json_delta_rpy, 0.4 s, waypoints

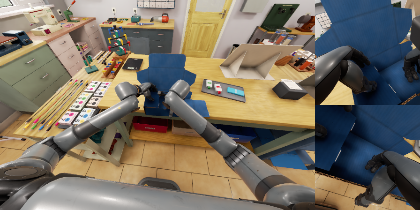R 521 -38 31, -31 8 -95, 93 -18 -32, 73, tips 17 -1 123, 27 87 124, 6 89 124, -16 85 121. L 577 87 100, 17 -41 -90, -97 8 -22, 50, tips 18 -21 124, 27 -85 126, 6 -90 125, -17 -93 121. Base. Head 7 50. Camera 120 9 562, 64 7 -77, 11 -99 0

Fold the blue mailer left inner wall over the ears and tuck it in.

{"right": {"position": {"x": -2.9, "y": -1.2, "z": -20.8}, "rotation": {"roll": -0.2, "pitch": 2.7, "yaw": 0.0}, "thumb": {"thumb_x": 0.2, "thumb_y": 2.7, "thumb_z": 0.3}, "index": {"index_x": -0.1, "index_y": 3.2, "index_z": 0.6}, "middle": {"middle_x": 0.0, "middle_y": 0.4, "middle_z": 0.4}, "ring": {"ring_x": 0.5, "ring_y": -0.2, "ring_z": 0.0}}, "left": {"position": {"x": -2.0, "y": -0.8, "z": -5.5}, "rotation": {"roll": 5.4, "pitch": 8.9, "yaw": -19.4}, "grip": 0.94, "thumb": {"thumb_x": -2.3, "thumb_y": 35.2, "thumb_z": -3.7}, "index": {"index_x": 0.5, "index_y": -7.0, "index_z": -0.9}, "middle": {"middle_x": 0.0, "middle_y": -1.9, "middle_z": -0.2}, "ring": {"ring_x": -0.4, "ring_y": 0.3, "ring_z": 0.0}}, "base": {"forward": -0.1, "left": 0.0, "turn_left": 0.0}}
